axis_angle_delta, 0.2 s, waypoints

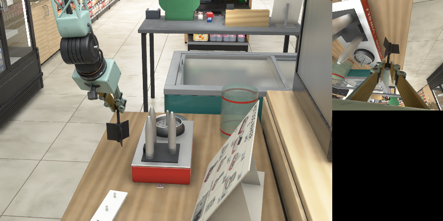R 463 -486 197, 61 -15 -78, 24 97 0, 20. Camera -834 -767 774, 91 8 -41, 8 -100 -1

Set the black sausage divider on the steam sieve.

position: 2.3 -5.5 8.6; rotation: -0.01 0.00 -1.00 10.6; gripper: 0.0
